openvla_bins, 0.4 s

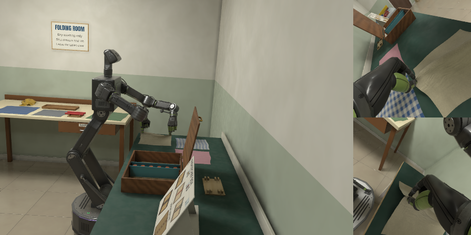R -276 114 2504, -5 97 23, 11 -22 97, 0, tips 16 40 123, 17 53 124, 6 45 63, -10 43 56, -22 41 51. L -51 133 2487, -3 97 23, 11 -23 97, 0, tips 16 -40 123, 16 -55 124, 6 -45 63, -10 -43 56, -22 -42 51. Base. Camera 777, 6 -97 -23

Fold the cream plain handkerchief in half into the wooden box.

130 83 114 129 120 127 0 128 129 128 128 126 128 128 128 128 128 128 128 128 128 128 130 81 119 127 126 100 0 128 128 128 128 128 128 128 128 128 128 128 128 128 128 128 128 128 128
